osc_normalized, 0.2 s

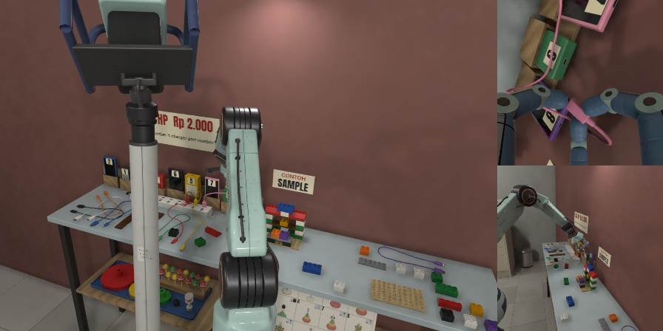R 686 154 193, 69 -2 -72, 70 -24 67, 17, tips 0 -23 136, 12 4 129, -12 5 129. Base. Camera -644 -75 829, 91 12 -39, 14 -99 4

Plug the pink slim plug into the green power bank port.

[0.000, 0.000, 0.000, 0.000, 0.000, 0.000, 0.78, 0.000, -0.104, 0.019, 0.000, 0.000, 0.000, 0.000, 0.000, 0.000, 0.000, 0.000, 0.000]
